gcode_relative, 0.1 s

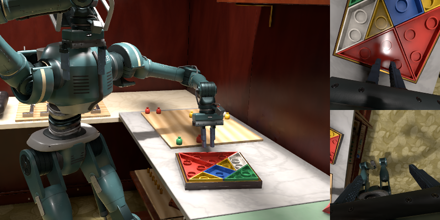R 356 -217 399, 0 0 -100, 0 -100 0, 110. L 442 289 75, 18 -12 -98, -56 -83 0, 21. Base. Camera 1242 -884 600, -63 73 -27, 75 66 3

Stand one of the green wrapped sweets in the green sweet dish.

T2 G91 G1 X-29.0 Y8.1 Z-0.5 A-1.3 B-1.5 C-5.8 S21.3
